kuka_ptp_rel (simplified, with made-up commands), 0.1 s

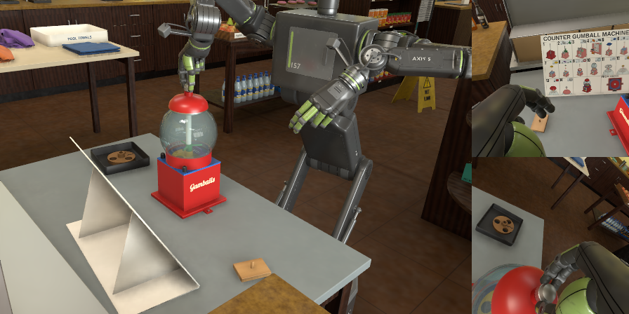R joints 131 18 -134 91 126 -103 170, 435 -202 376, 0 1 -100, -51 -86 0, 19, tips 15 27 125, 24 61 125, 5 61 125, -10 43 56, -22 41 51. L joints 112 74 -110 142 64 -50 90, 380 147 341, -1 -51 -86, -100 0 1, 70, tips 15 -5 125, 24 -89 125, 6 -89 125, -10 -41 66, -21 -39 60. Torso joints 429. Base. Camera 1319 616 722, -73 -53 -43, -60 80 5

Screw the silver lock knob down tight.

R: PTP_REL {A1 1.12, A2 1.43, A3 1.32, A4 4.42, A5 -5.50, A6 1.89, A7 -6.56}
R: GRIP(25.0)
R: SET_thumb({thumb_x 0.3, thumb_y -2.6, thumb_z -0.6})
R: SET_index({index_x 0.0, index_y 2.1, index_z 0.1})
R: SET_middle({middle_x 0.0, middle_y 1.9, middle_z 0.2})
L: GRIP(69.4)
